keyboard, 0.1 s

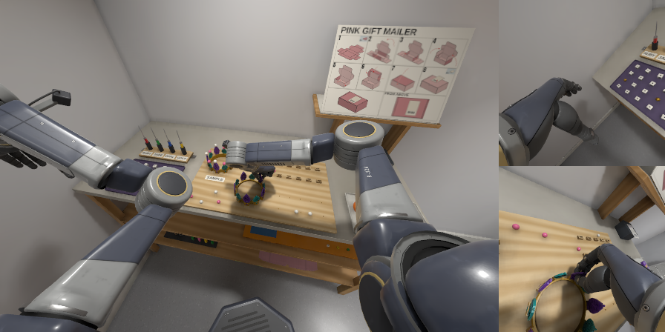R 45 530 463, 1 100 4, 76 -4 65, 0, tips 15 39 124, 24 53 125, 6 53 125, -10 43 56, -22 41 51. L -509 319 313, 0 100 -1, 89 0 -45, 96, tips 15 12 123, 21 -106 124, 4 -106 125, -13 -107 122, -28 -104 102. Base. Camera 598, 0 71 70, 100 0 0

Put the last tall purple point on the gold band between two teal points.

R> thumb -1 -8 3 index 1 4 2 middle 0 4 2
